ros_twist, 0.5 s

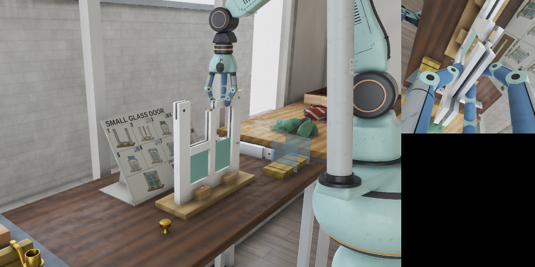R 384 156 305, -1 -1 -100, 97 25 -1, 29, tips 0 -16 150, 19 16 147, -19 16 147. Base. Camera -501 882 525, 78 -56 -28, -58 -81 1

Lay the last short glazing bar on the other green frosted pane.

twist: {linear: {x: 0.000, y: 0.002, z: -0.028}, angular: {x: 0.00, y: 0.00, z: 0.00}}
gripper: {position: 0.014}
thumb: {thumb_x: 0.000, thumb_y: 0.000, thumb_z: 0.000}
index: {index_x: 0.000, index_y: 0.000, index_z: 0.000}
middle: {middle_x: 0.000, middle_y: 0.000, middle_z: 0.000}
cmd_vel: {linear: {x: 0.000, y: 0.000}, angular: {z: 0.000}}
